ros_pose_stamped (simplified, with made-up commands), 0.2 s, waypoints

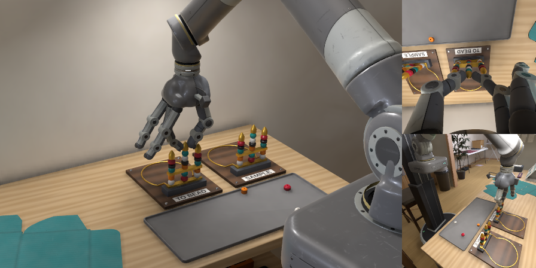R 716 -123 145, 0 0 -100, 26 97 0, 10, tips 0 -18 176, 30 106 171, 0 16 179, -30 107 171. Camera -307 724 782, 68 -60 -42, -65 -76 3
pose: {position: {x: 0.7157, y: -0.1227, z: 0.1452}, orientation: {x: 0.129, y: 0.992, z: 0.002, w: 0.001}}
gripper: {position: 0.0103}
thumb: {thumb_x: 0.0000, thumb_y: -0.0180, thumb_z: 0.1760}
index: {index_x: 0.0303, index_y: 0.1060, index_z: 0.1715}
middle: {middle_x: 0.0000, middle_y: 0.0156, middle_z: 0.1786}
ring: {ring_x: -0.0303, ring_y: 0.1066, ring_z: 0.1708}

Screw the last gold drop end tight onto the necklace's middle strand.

pose: {position: {x: 0.7165, y: -0.1234, z: 0.1450}, orientation: {x: 0.361, y: 0.933, z: -0.001, w: -0.001}}
gripper: {position: 0.0000}
thumb: {thumb_x: 0.0000, thumb_y: -0.0131, thumb_z: 0.1743}
index: {index_x: 0.0303, index_y: 0.1115, index_z: 0.1674}
middle: {middle_x: 0.0000, middle_y: 0.0075, middle_z: 0.1753}
ring: {ring_x: -0.0303, ring_y: 0.1036, ring_z: 0.1720}
